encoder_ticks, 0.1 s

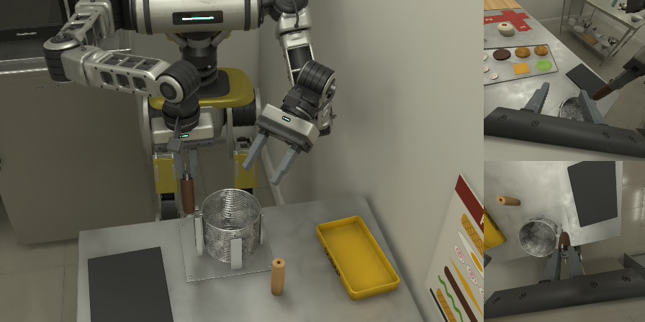R joints 98 12 -85 66 -85 99 50, 519 -41 1093, 0 0 -100, 9 -100 0, 15. L joints 43 8 -7 105 42 -95 165, 561 105 1118, 59 -56 -58, -69 -73 0, 57. Torso joints 457. Camera 1418 -7 1891, -75 6 -65, 9 100 0
3164,2182,1082,2804,1079,3179,2621,15,2542,2141,1970,3242,2522,970,3925,57,457

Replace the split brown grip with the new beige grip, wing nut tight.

3162,2182,1086,2803,1075,3182,2409,0,2542,2141,1970,3242,2522,970,3925,57,457
